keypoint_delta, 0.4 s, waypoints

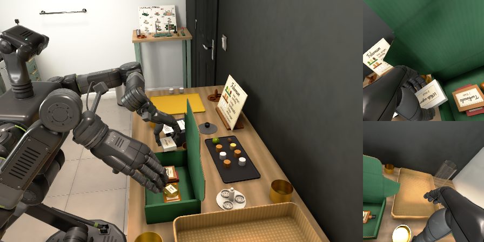R -107 418 468, 7 97 23, 96 0 -27, 96, tips 15 -12 123, 21 106 124, 4 106 125, -13 107 122, -28 104 102. L -68 609 868, 2 100 -3, -95 1 -32, 45, tips 15 -12 125, 21 -72 126, 4 -72 125, -12 -72 122, -28 -90 109. Base. Camera 731, -1 51 86, 100 3 0

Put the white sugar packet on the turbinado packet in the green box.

R500500500 L508509419507499520483501492t500487499i500506499m499504499r500502499l500500500 B500500500
